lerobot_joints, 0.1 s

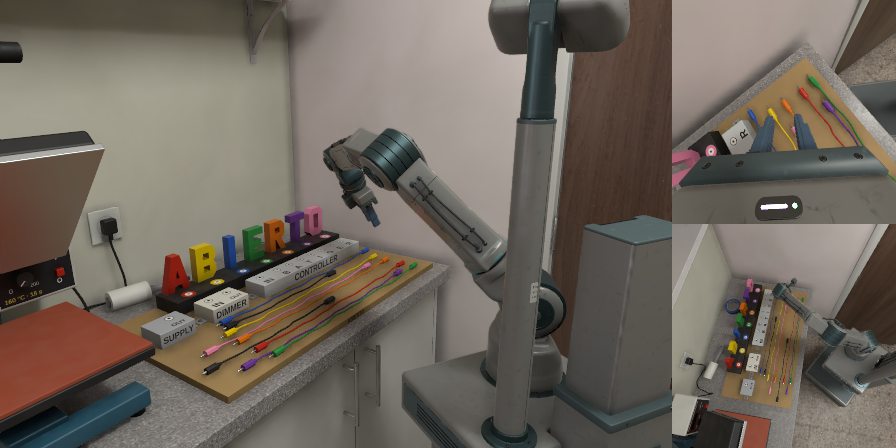R joints 122 -43 114 85 10 66 -88, 612 65 161, 15 -49 -86, -99 -1 -17, 28. Torso joints 491. Base. Camera -652 690 568, 89 -36 -29, -38 -92 -2
{"j1.pos": 121.5, "j2.pos": -43.3, "j3.pos": 113.8, "j4.pos": 85.0, "j5.pos": 9.7, "j6.pos": 65.7, "j7.pos": -88.5, "grip.pos": 26, "t1.pos": 491.5, "forward.pos": 0.0, "left.pos": 0.0, "turn_left.pos": 0.0}

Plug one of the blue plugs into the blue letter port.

{"j1.pos": 123.2, "j2.pos": -44.8, "j3.pos": 116.5, "j4.pos": 87.0, "j5.pos": 8.2, "j6.pos": 53.5, "j7.pos": -95.7, "grip.pos": 26, "t1.pos": 491.5, "forward.pos": 0.0, "left.pos": 0.0, "turn_left.pos": 0.0}
